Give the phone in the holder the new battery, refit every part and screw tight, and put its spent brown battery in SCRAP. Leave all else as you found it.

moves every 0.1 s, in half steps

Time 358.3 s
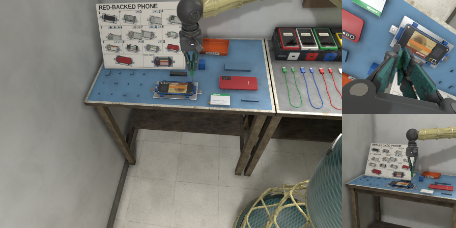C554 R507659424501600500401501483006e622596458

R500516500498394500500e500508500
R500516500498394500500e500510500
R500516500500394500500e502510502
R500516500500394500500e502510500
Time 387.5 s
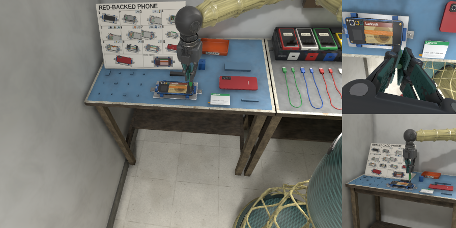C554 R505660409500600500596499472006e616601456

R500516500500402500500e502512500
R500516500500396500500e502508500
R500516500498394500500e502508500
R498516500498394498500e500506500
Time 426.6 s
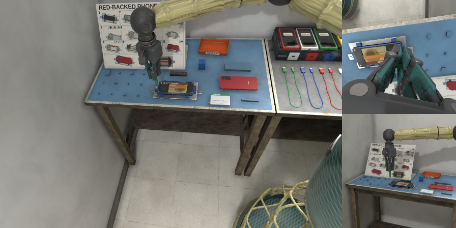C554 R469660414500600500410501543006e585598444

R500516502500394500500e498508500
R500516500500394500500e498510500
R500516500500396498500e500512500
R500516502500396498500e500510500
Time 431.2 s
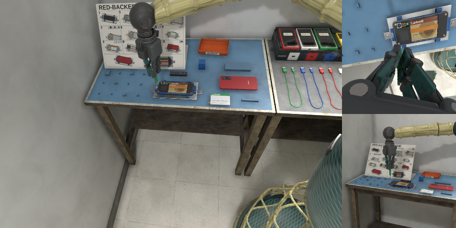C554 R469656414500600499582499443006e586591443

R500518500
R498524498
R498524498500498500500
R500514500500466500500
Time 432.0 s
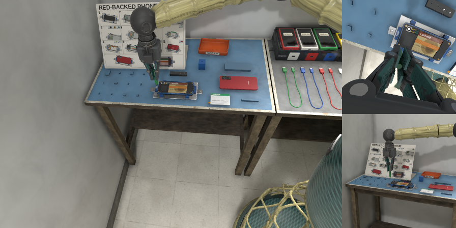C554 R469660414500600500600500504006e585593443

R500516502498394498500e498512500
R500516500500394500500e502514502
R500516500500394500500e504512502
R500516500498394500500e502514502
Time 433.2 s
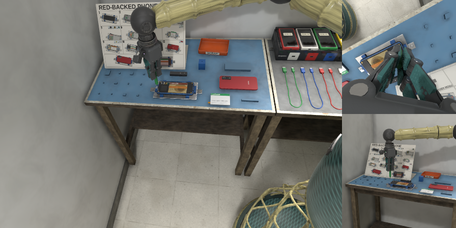C554 R469660414500600500429500570006e586596443

R500516500500394498500e500512500
R500516500500396498500e498520500
R500516502498396500500
R500516502498396500500
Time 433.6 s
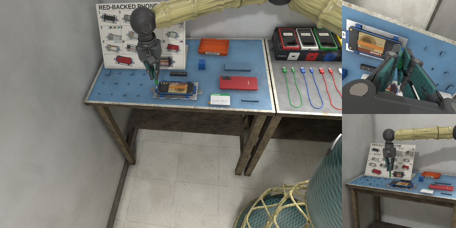C554 R469660414500600500400500501006e585597444

R500516500500394500500
R498516500500394498500
R498516500500394498500e500516500
R500516500500394500500
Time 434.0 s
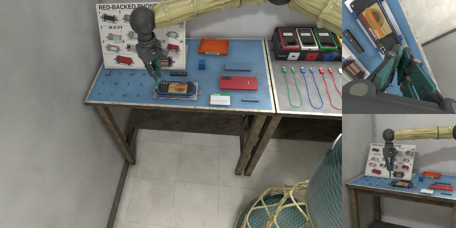C554 R469660414501600500428501431006e585598443

R500516502498396500500
R500516502498396500500
R500512500500408500500e502510500
R500502500500444500500
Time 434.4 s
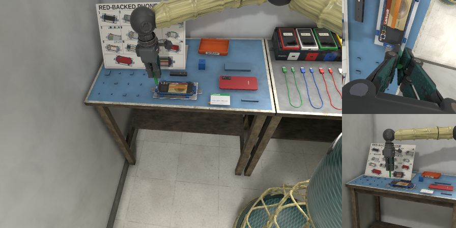C554 R469660414501600500485500401006e585598444

R500492500500494500500
R500492500500548500500
R502494498500586500500
R500498500500600500500
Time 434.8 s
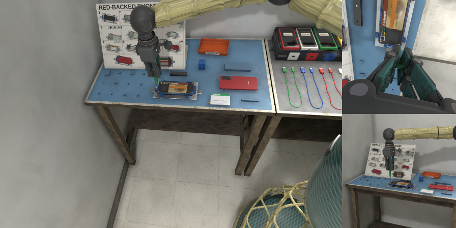C554 R469659414501600500467500405006e586597444

R500498502500604500500e498498500
R500500500500604500500
R500500498502604500500
R500500498502604500500e500502500
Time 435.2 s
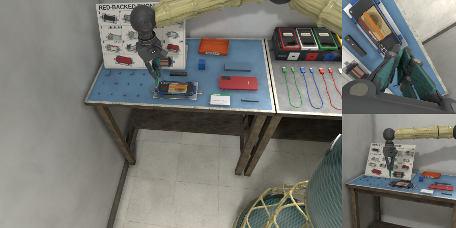C554 R469659414501600500411500455006e586596444

R500498500500606500500
R500500500500604500500
R500500500500604500500
R500500498500604500500
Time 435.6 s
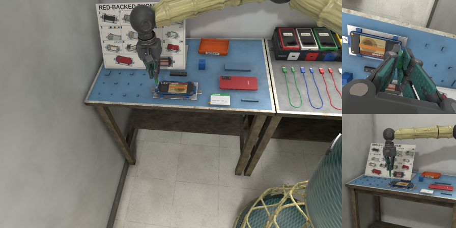C554 R469658414501600499405501530006e586596443

R500500500500604500500e500498500
R500500500502604500500
R500500500502606500500
R500498498500604500500e500496500
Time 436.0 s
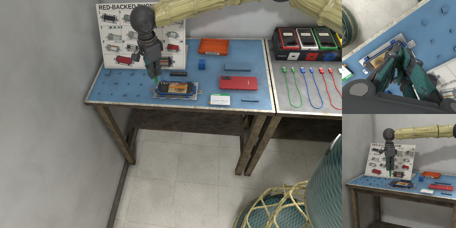C554 R469659415501600500453500588006e586594443

R500498498500604500500
R500500500500604500500
R500500500500604500500e500498500
R500500500502604500500
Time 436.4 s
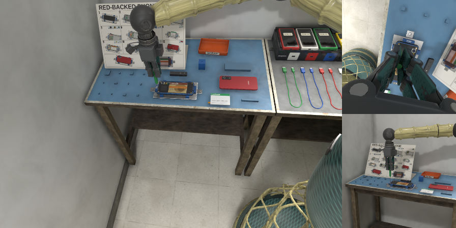C554 R469658414501600499528501596006e586593443

R500500500502604500500
R500498498500604500500e500496500
R500498498500604500500
R500498500502604500500
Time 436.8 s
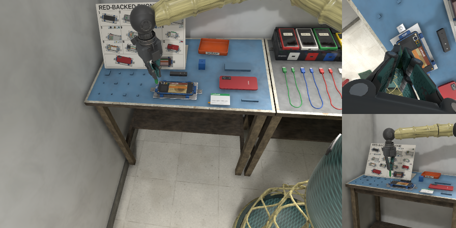C554 R469658414501600499587500549006e586592443

R500496500502604500500
R500492498500604500500e502492500
R500490498500604500500e502498500
R500492500500604500500e498490498
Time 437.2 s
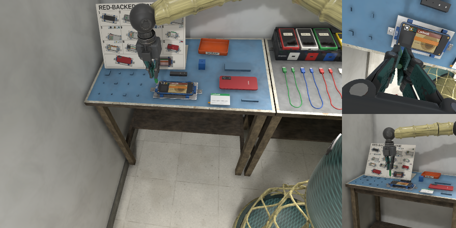C554 R469657414501600500599499484006e586590443

R500494500500578500500e496490498
R500494500500536500500
hold
R500500500500500500500
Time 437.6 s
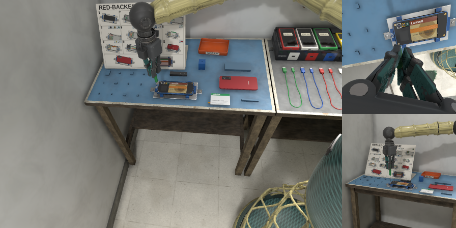C554 R469656414501600499582499443006e586589443

hold
R498506498
R498516498
R500524500500502500500
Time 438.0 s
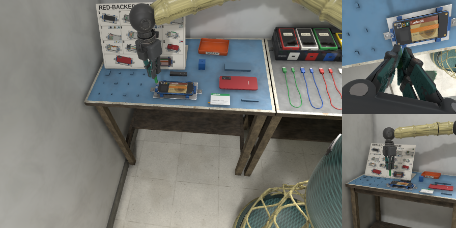C554 R469658414501600500582499443006e585589443

R500524500
R500518500500474500500
R500516498500430500500
R500516500500404500500
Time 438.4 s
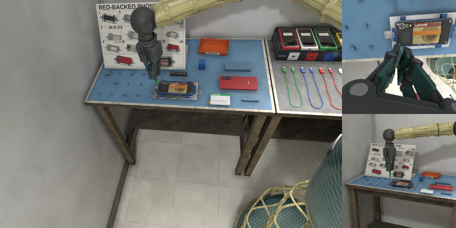C554 R469660414500600500593500462006e585590443

R500516500498396500500e500518502
R500516500498394500500e500520502
R500516500500394500500e500520502
R500516500500394500500e500518502
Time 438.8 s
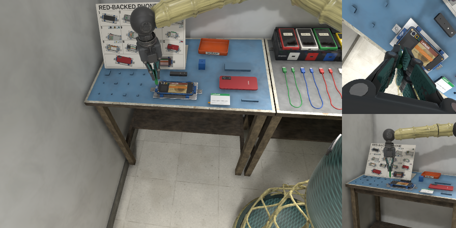C554 R469660414500600500596500528006e585592443

R500516500498396500500e502516502
R500516500498396500500e502514502
R500516500500394500500e502514502
R500516500500394500500e502512502
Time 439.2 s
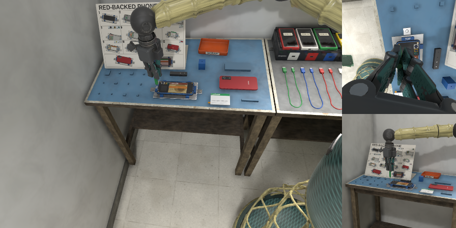C554 R469660414500600500549500587006e585594443

R500516500498394500500e498510500
R500516502498394500500e498510500
R500516500500394500500e502516502
R500516500500394500500e502512502
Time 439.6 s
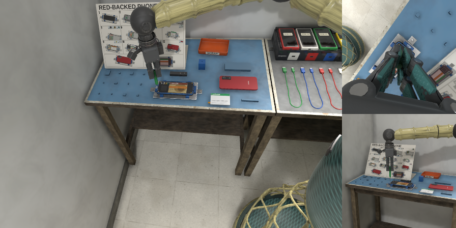C554 R469659414500600500465500594006e585595443

R500516500500396500500e498510500
R500516502500394500500e498512500
R498516502498394500500e498512500
R498516502498394500500e500514502
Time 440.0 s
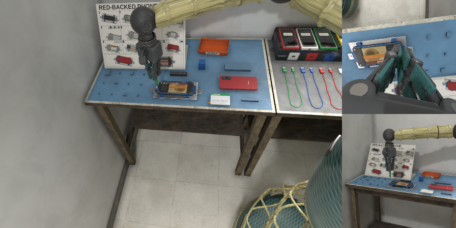C554 R469659414501600499410501543006e585596443

R500516500500394500500e500514500
R500516500500394500500e502510502
R500516500500396500500e502512500
R500516500498394500500e504512502
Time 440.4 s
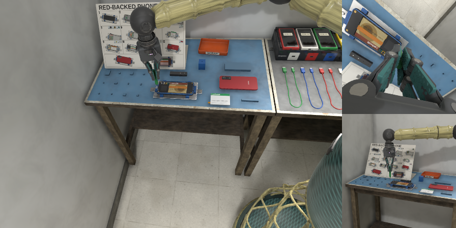C554 R469659414501600500405501468006e585596443

R500516500500394500500
R500516500500394500500
R500516500500394500500
R500516502500396500500e498512500
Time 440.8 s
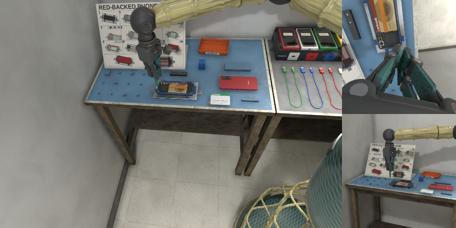C554 R469659414500600500455500411006e585597443

R500514502498402500500e498512500
R500504502500436500500e498504500
R500494500500482500500
R500492500500538500500
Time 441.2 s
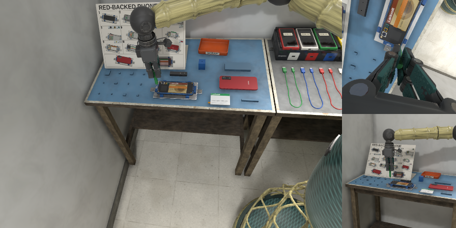C554 R469659414501600499499499400006e586597443

R500492500502582500500
R500496500502600500500e500496500
R500500498500604500500
R500502500500604500500
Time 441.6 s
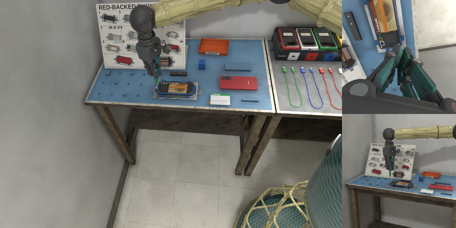C554 R469658414501600500437500423006e586596443

R500500500500604500500e500498500
R500498498500604500500
R502500498500604500500
R500500500500604500500e500498500
